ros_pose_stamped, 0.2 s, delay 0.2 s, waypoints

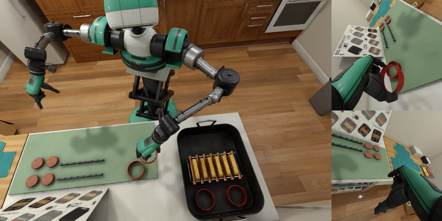R 466 -349 200, 0 1 -100, 98 -18 0, 65, tips 15 -7 125, 15 101 125, 6 44 74, -10 40 66, -21 39 60. L 559 216 125, 19 10 -98, -53 85 -2, 54, tips 15 0 124, 15 -95 126, 6 -43 67, -10 -41 60, -22 -41 54. Base. Camera 721 369 846, -48 -17 -86, -30 95 -2
right_pose: {position: {x: 0.4655, y: -0.3488, z: 0.2002}, orientation: {x: -0.769, y: -0.639, z: -0.002, w: 0.002}}
right_gripper: {position: 0.0647}
right_thumb: {thumb_x: 0.0151, thumb_y: -0.0073, thumb_z: 0.1245}
right_index: {index_x: 0.0149, index_y: 0.1013, index_z: 0.1251}
right_middle: {middle_x: 0.0062, middle_y: 0.0435, middle_z: 0.0743}
right_ring: {ring_x: -0.0097, ring_y: 0.0401, ring_z: 0.0660}
right_little: {little_x: -0.0209, little_y: 0.0388, little_z: 0.0598}
left_pose: {position: {x: 0.5587, y: 0.2165, z: 0.1251}, orientation: {x: -0.276, y: 0.955, z: 0.020, w: 0.105}}
left_gripper: {position: 0.0542}
left_thumb: {thumb_x: 0.0151, thumb_y: -0.0001, thumb_z: 0.1243}
left_index: {index_x: 0.0153, index_y: -0.0952, index_z: 0.1264}
left_middle: {middle_x: 0.0064, middle_y: -0.0434, middle_z: 0.0673}
left_ring: {ring_x: -0.0095, ring_y: -0.0413, ring_z: 0.0602}
left_little: {little_x: -0.0215, little_y: -0.0408, little_z: 0.0545}
base: {forward: 0.0000, left: 0.0000, turn_left: 0.000}

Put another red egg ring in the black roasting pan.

right_pose: {position: {x: 0.4650, y: -0.3478, z: 0.2011}, orientation: {x: -0.769, y: -0.639, z: -0.002, w: 0.002}}
right_gripper: {position: 0.0648}
right_thumb: {thumb_x: 0.0151, thumb_y: -0.0073, thumb_z: 0.1247}
right_index: {index_x: 0.0149, index_y: 0.1013, index_z: 0.1254}
right_middle: {middle_x: 0.0062, middle_y: 0.0439, middle_z: 0.0732}
right_ring: {ring_x: -0.0098, ring_y: 0.0402, ring_z: 0.0642}
right_little: {little_x: -0.0207, little_y: 0.0387, little_z: 0.0598}
left_pose: {position: {x: 0.5001, y: 0.3028, z: 0.1451}, orientation: {x: -0.157, y: 0.982, z: 0.008, w: 0.106}}
left_gripper: {position: 0.0393}
left_thumb: {thumb_x: 0.0151, thumb_y: -0.0041, thumb_z: 0.1246}
left_index: {index_x: 0.0153, index_y: -0.0915, index_z: 0.1271}
left_middle: {middle_x: 0.0064, middle_y: -0.0434, middle_z: 0.0672}
left_ring: {ring_x: -0.0096, ring_y: -0.0415, ring_z: 0.0601}
left_little: {little_x: -0.0211, little_y: -0.0399, little_z: 0.0553}
base: {forward: 0.0000, left: 0.0001, turn_left: -0.001}
